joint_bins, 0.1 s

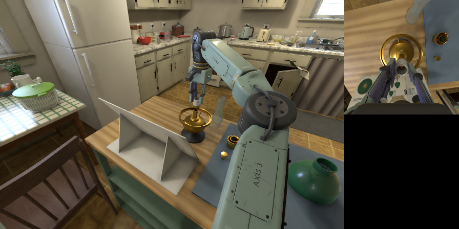R joints 8 111 -85 54 -75 105 -115, 815 227 1026, 0 0 -100, -28 -96 0, 29. Torso joints 619. Base. Head 29 35. Camera 233 42 1365, 72 39 -58, 48 -88 0

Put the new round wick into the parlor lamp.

128 127 128 129 128 127 128 50 128 128 128 128 128 128
